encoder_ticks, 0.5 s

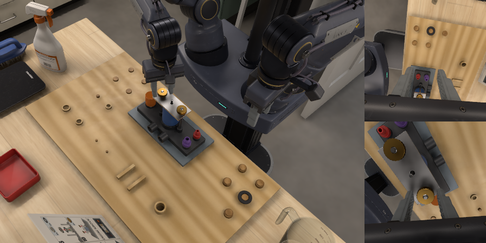R joints 12 45 66 106 -53 82 -169, 379 -31 164, 0 0 -100, 90 -43 0, 40. L joints -45 0 -36 87 -20 97 -79, 367 283 355, -1 0 -100, 100 8 -1, 42. Torso joints 536. Base. Camera 873 507 1014, -44 -39 -81, -73 68 6
2182,2565,2803,3248,1442,2978,120,40,1537,2044,1633,3033,1820,3148,1154,42,536,0,0,2048

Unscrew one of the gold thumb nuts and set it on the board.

2162,2537,2761,3248,1469,2951,294,41,1537,2044,1633,3033,1820,3148,1154,42,536,0,0,2048
